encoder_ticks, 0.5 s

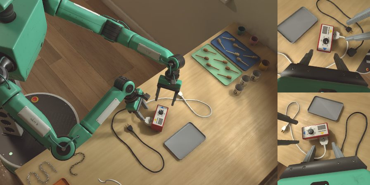R joints 59 24 -61 96 -145 92 61, 694 -98 91, 51 -4 -86, -9 -100 0, 56. L joints 69 2 -45 40 -109 87 -68, 783 -1 83, -5 -50 -86, -100 9 0, 73. Torso joints 649. Camera 736 -948 1546, -5 55 -83, 98 20 7
2721,2316,1354,3141,395,3100,2746,56,2833,2072,1533,2502,807,3036,1273,73,649

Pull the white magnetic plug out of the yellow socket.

2700,2304,1337,3070,370,3028,2728,56,2818,2033,1516,2442,801,2985,1246,73,649
